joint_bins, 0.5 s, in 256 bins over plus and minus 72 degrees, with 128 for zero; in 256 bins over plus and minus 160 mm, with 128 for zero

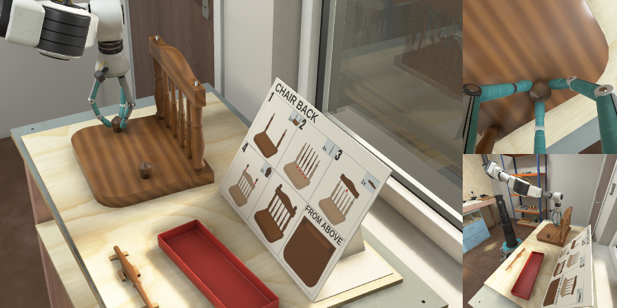R joints 49 63 -70 91 71 -73 -36, 524 -470 71, 0 0 -100, 46 89 0, 26, tips 0 -19 198, 17 10 199, -16 9 199. Torso joints 492. Base. Camera -964 -1198 1018, 81 23 -54, 27 -96 0

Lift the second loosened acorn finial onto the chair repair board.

128 128 128 128 128 128 128 49 128 118 130 142 136 133 114 135 132 128 128 128 128
